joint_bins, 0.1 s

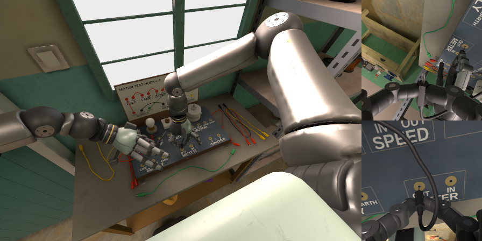R joints 108 31 -127 110 -63 16 -100, 443 -182 89, -19 -1 -98, -10 -99 3, 5, tips 0 -15 145, 23 85 143, 0 8 147, -23 79 145. L joints 95 39 -105 117 -31 25 10, 393 -58 216, -29 -74 -60, 90 1 -45, 6, tips 0 13 129, 23 -77 145, 0 -10 131, -23 -78 145. Torso joints 760. Base. Head -24 49. Camera 127 -32 663, 60 -27 -76, -41 -91 0

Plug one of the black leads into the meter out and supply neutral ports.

127 128 128 127 129 127 127 0 128 128 128 128 128 128 128 128 128 128 128 128 128 128 128 128 128 128 128 0 128 128 128 128 128 128 128 128 128 128 128 128 128 128 128 128 128 128
